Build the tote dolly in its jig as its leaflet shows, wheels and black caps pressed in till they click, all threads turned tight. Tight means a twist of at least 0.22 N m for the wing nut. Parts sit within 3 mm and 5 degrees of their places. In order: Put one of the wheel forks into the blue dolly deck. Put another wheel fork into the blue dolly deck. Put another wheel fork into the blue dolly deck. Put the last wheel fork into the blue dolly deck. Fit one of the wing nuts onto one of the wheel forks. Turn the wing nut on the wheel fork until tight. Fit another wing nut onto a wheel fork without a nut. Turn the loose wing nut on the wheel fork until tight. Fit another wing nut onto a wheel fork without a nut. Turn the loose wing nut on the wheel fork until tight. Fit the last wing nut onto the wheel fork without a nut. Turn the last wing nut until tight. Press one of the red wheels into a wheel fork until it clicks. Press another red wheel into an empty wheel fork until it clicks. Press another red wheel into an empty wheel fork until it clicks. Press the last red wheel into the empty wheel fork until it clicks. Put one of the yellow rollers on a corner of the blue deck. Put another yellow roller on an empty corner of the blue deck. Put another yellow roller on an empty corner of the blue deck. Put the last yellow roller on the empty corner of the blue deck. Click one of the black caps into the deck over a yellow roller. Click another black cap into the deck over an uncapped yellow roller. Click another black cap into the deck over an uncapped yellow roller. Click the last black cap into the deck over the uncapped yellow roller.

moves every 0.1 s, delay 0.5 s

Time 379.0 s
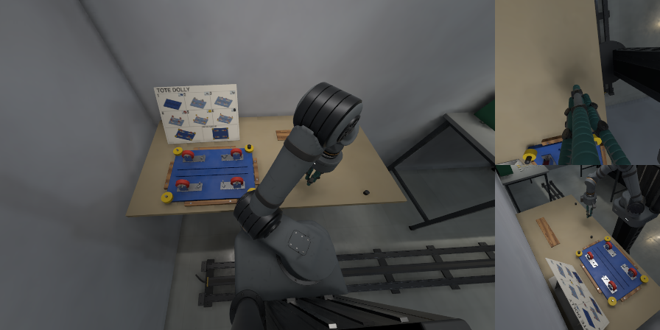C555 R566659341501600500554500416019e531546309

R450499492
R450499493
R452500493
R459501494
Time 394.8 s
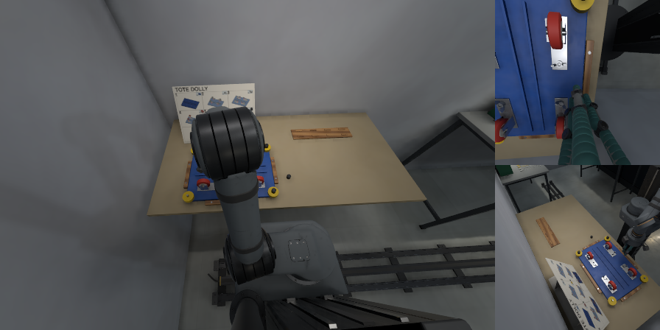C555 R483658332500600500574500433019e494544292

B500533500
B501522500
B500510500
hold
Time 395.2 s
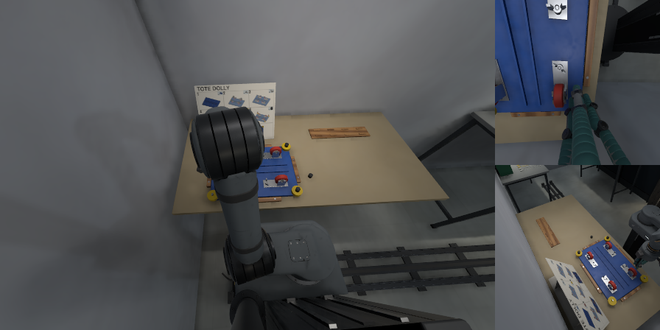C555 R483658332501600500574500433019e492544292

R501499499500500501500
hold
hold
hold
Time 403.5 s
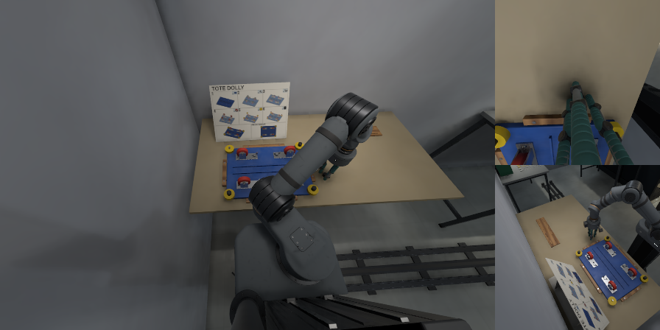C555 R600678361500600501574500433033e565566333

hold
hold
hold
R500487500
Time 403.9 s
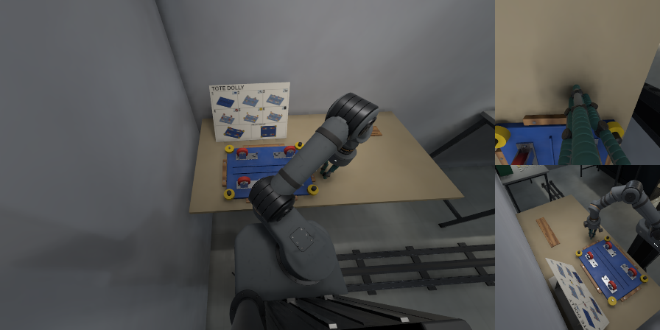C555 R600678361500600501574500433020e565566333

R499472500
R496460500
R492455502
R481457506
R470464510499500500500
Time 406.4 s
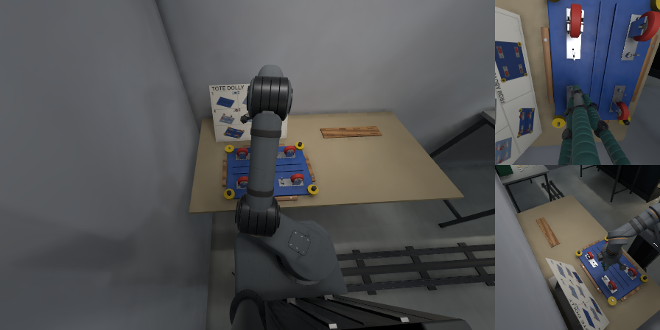C555 R514650388501600500574499433019e510555335

R467518511
R478520508
R490513504
R498505502
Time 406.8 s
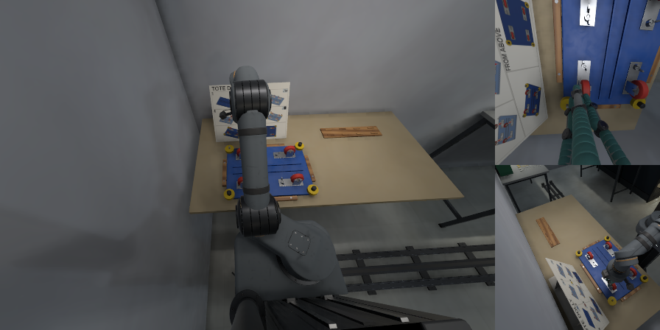C555 R493651395501600500574499433019e499562341

R501500500e499504498
Re499503498
hold
R499502500
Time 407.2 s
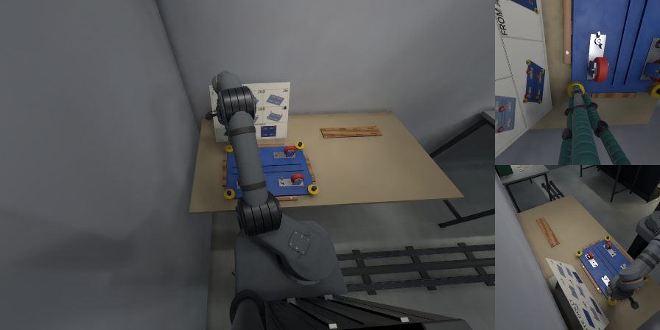C555 R479659400501600500575499433019e494568345

R494507498
R488511496
R490513497
R497511499
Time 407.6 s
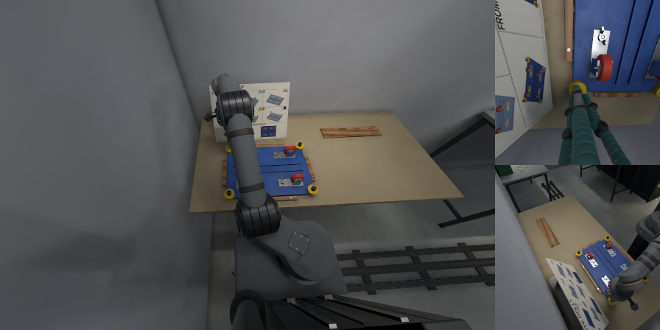C555 R479659400501600500575500433019e493569345

R501510500500500501500
R501510500
R500511500
R499511500
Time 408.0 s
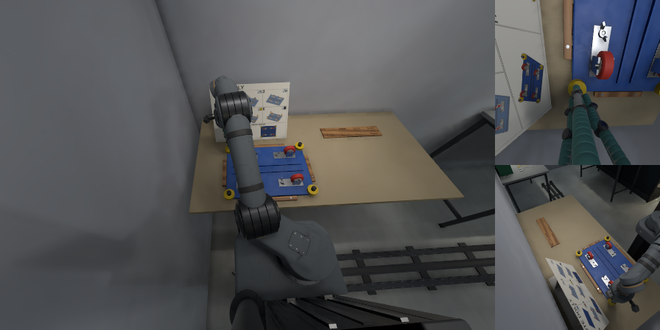C555 R476662399501600500575500433019e491571345

R500510500
R500509501
R500509501
hold
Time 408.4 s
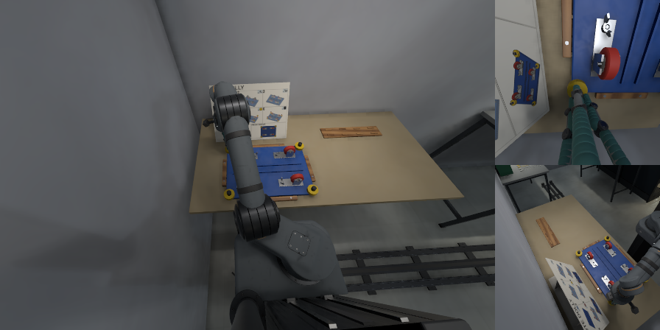C555 R476667399500600500575500433019e491573346

hold
R500505501
R500501501
R500499501
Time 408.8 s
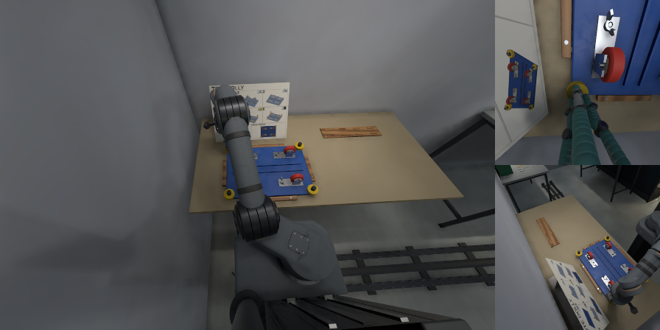C555 R476669399500600501575501433019e490574347

R500498501
hold
R500497501
hold
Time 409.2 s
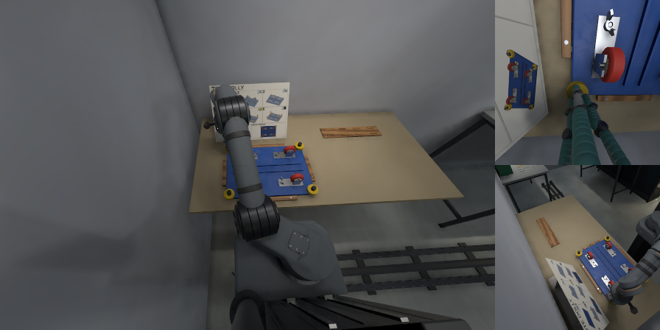C555 R476669399500600500575500433019e491574346

hold
R500497501500500500511
hold
hold
R500500499
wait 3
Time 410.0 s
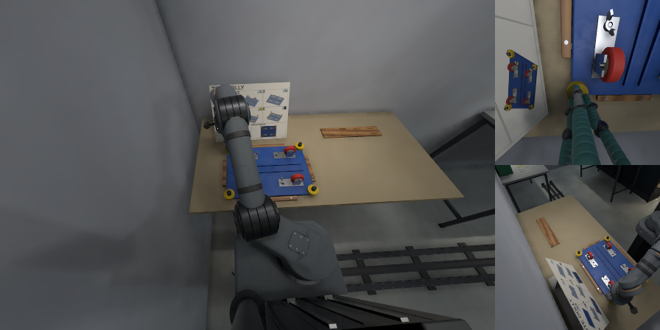C555 R476669399500600500574500433021e491574346

hold
R500489500
R500477500
R500466500
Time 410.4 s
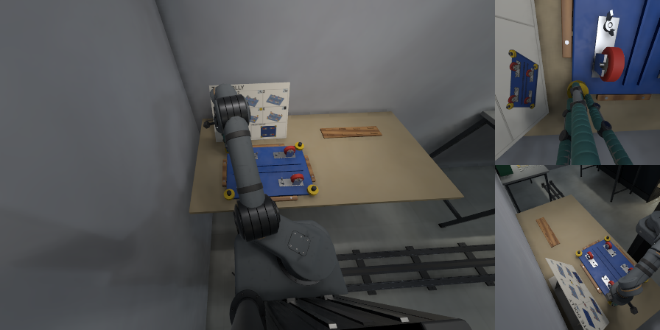C555 R476669399500600500575500433031e491574346

R500460500500500500540
R500457500500500500540
R500458500500500499540
R500465500499500499540
R500474500499500500540
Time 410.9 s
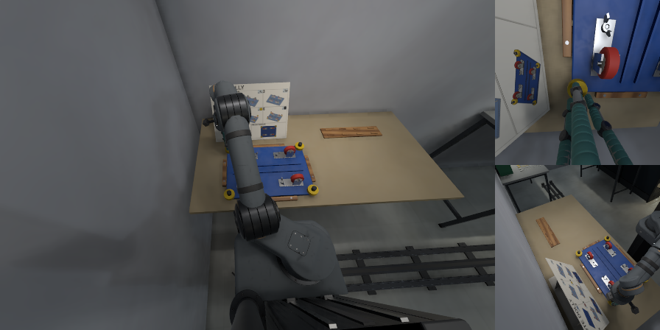C555 R476662399500600500575500433030e492569344

R500486501499500500540
R500496500500500500540
R499500500500500500540
R500500500500500500540
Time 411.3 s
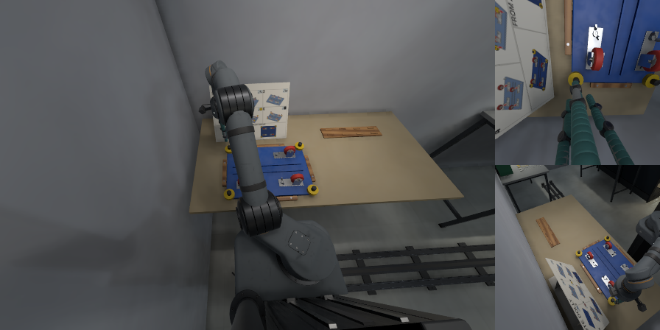C555 R476642399500600501575500433050e494563343

R500500500500500500540
R500501500500500500534
hold
hold
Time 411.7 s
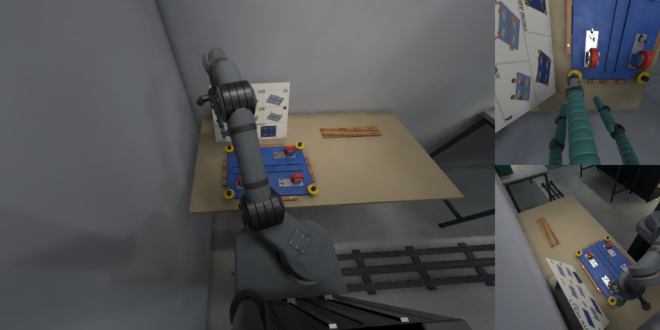C555 R476638399500600501575500433085e494562343

hold
hold
hold
hold
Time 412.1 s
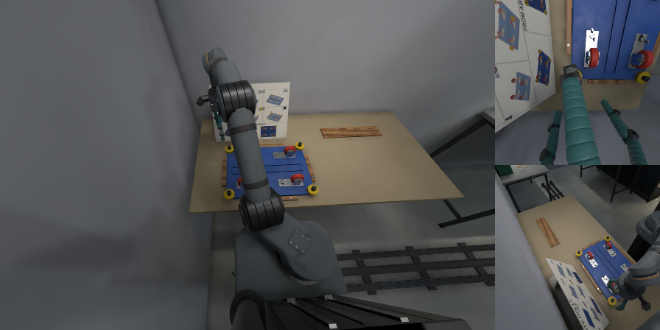C555 R476638399500600501575500433116e494562343

hold
hold
hold
hold
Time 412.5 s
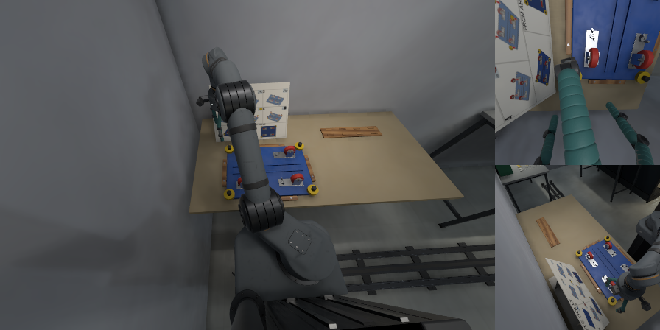C555 R476638399500600501575500434128e494562343

hold
hold
hold
hold
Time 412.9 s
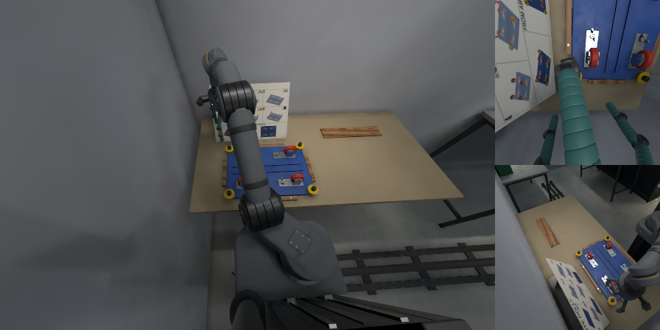C555 R476638399500600501575500433128e494562343

hold
hold
hold
hold
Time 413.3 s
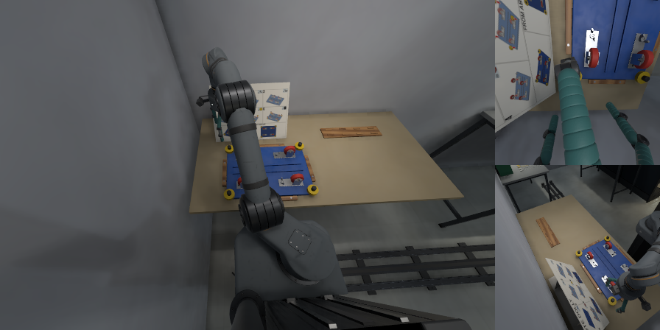C555 R476638399500600501575500433128e494562343

done
